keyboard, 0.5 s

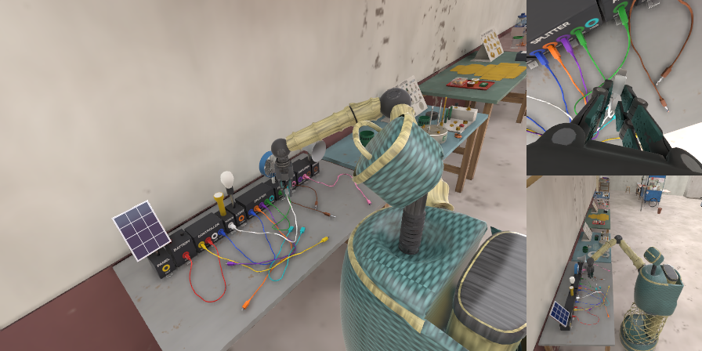R -5 825 1169, 1 100 1, 100 -1 2, 17. Base. Camera 976, -7 52 85, 99 14 0

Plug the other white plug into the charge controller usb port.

> a104 f2 s90 q17 x17
